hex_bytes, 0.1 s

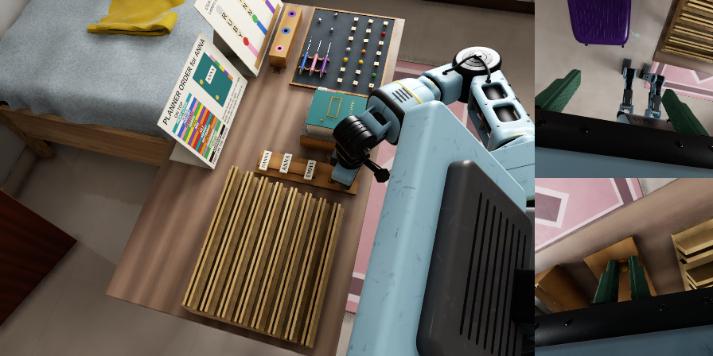R 114 1013 481, 0 100 -1, -47 -1 -88, 15. L -34 648 -67, 0 100 0, 28 0 96, 110. Base. Camera 1036, -8 89 44, 100 9 0

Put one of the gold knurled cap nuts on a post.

8008017DA800800800FFF800800800800800800000800800800
